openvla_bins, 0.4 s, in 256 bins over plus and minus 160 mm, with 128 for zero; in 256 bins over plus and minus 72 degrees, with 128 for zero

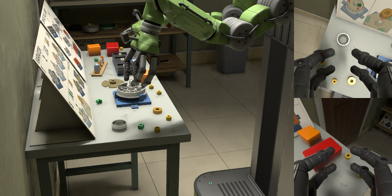R -99 -296 1971, -66 26 70, 57 -42 70, 27, tips 18 -22 147, 18 21 147, -18 22 147, -18 -21 147. L -35 -55 1250, -29 93 23, -49 -35 80, 30, tips 18 23 147, 18 -23 147, -18 -23 147, -18 23 147. Base. Camera 605, -1 -91 -40

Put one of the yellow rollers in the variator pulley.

150 121 153 126 129 142 56 128 128 128 128 128 128 128 128 128 128 128 128 128 128 128 128 128 128 61 128 128 128 128 128 128 128 128 128 128 128 128 128 128 128
